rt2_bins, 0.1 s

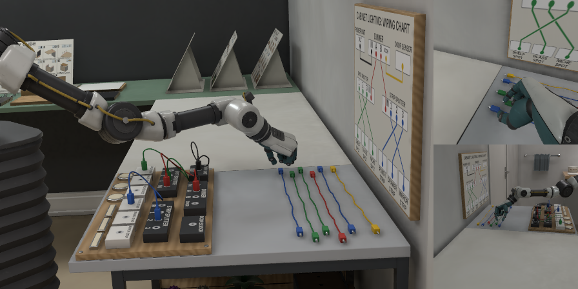R 683 -463 866, 37 38 -85, 71 -70 0, 12, tips 15 28 124, 15 66 125, 7 44 74, -10 40 66, -21 39 59. Base. Camera -598 -1567 1363, 66 70 -25, 72 -69 -6

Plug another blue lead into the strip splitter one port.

0 130 130 121 127 128 128 225 128 128 128 128 128 128 128 128 128 128 128 128 128 128 128 128 128 128
